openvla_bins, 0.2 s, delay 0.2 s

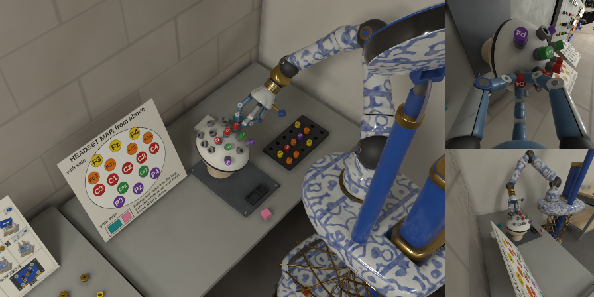R 71 -91 1817, -62 75 22, -69 -38 -61, 14, tips 0 -14 145, 14 8 146, -13 7 145. Base. Camera 2331, -1 -61 -79

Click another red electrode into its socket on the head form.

128 128 128 126 128 128 2 128 115 136 147 139 141 109 139 141 128 128 128
